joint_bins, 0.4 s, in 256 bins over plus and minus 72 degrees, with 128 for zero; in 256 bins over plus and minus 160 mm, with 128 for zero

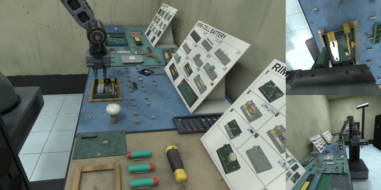R joints 60 22 125 25 29 -79, 284 -317 876, 24 0 -97, -5 -100 -1, 27. Torso joints 479. Base. Camera -488 -370 1225, 85 -15 -51, -15 -99 4

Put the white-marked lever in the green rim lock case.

118 131 115 100 140 199 111 128 128 128 128
